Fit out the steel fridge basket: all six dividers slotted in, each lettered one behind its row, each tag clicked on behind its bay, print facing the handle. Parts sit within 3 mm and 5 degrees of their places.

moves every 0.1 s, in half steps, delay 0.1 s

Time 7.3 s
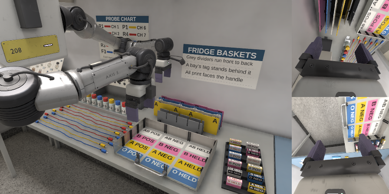C525 R495580395500600500551500586094e430541346 L524588504500600500449500414094e465553559

hold
L496500491
L482502462497502499500
L461504419495504498500e511522475
L441502386490506498500e518528463
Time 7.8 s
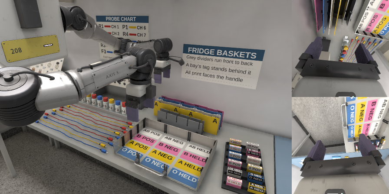C525 R495580395500600500551500586094e430541346 L520588495501600498447499415094e466556556

L433496383489508496500e519530460
L442494408490508498500e517524466
L465496448e511512480
L487496482
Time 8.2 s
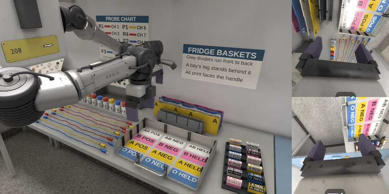C525 R495580395500600500551500586094e431541346 L509588476502600492444495418094e469561549

L498498496
L500500500
hold
R500496500 L501496502
R500484500e500484500 L500484500e498484501
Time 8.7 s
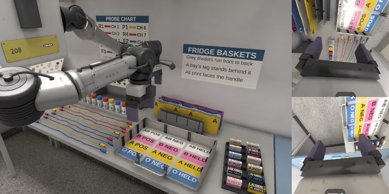C525 R495580395500600500551500586094e430541346 L508587476502600492444495418094e470561549

R500466500e500466500 L500466500e498466501
R502456499e500456500 L502456499e498456501
R500460500e500458500 L502460499e498458501
R500470500e500468500 L500472500e498468501
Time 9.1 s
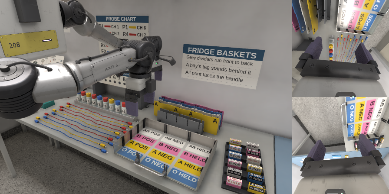C525 R495573395500600500551500586094e430533346 L509580476502600492444495418094e470553549

L500488500
hold
hold
L500498500
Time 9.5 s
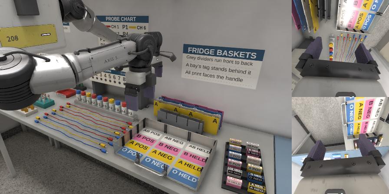C525 R495571395500600500551500586094e430531346 L509578476502600492444494418094e469551549

hold
hold
B501500504
B504500511
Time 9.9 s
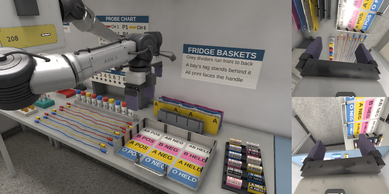C525 R496570396500600500551500586094e431531346 L508578476502600492444494417094e469551549

B507500519
B509500526
B512499533
B514499540
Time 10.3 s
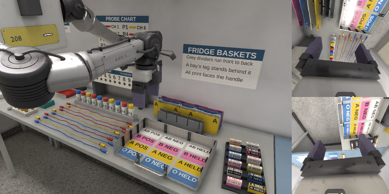C525 R503570404500600500543500590094e441531348 L509578485503600492451494413094e465551554

B517499547
B520498553
B523496559
B525495564
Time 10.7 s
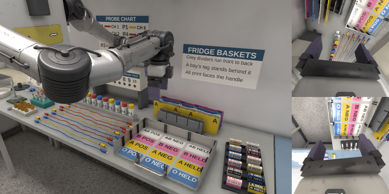C525 R514570417500600500531500595094e462531355 L509578499504600493464494407094e454551561

B527494569
B529492573
B531489577
B532487580
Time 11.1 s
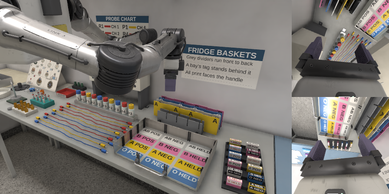C525 R527570438500600500510500600094e490531366 L505578517505600493484494401094e438551566

B533484583
B532482584
B532479586
B531477586
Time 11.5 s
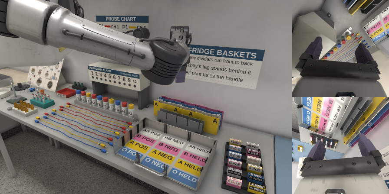C525 R536570462500600500485500599094e517531383 L495578532507600495509494401094e418551564

B530475586
B527474585
B525473584
B523473582
